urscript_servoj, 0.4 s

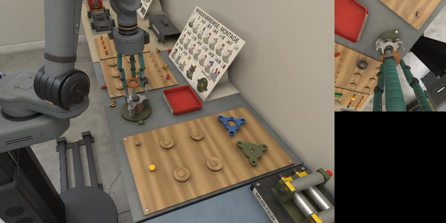R joints 40 -80 14 121 -13 52 44, 402 88 1007, 0 0 -100, -30 -95 0, 58. Torso joints 796. Base. Camera 247 -659 1549, 27 68 -68, 93 -36 1
servoj([0.6985, -1.4014, 0.2441, 2.1177, -0.2338, 0.9089, 0.7670])
rq_move(139)
set_torso([0.796])
set_base([0.000, 0.000, 0.0000])

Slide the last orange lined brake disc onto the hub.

servoj([0.7244, -1.4272, 0.3729, 2.1841, -0.1725, 0.6800, 0.8334])
rq_move(159)
set_base([0.000, 0.000, -0.0002])
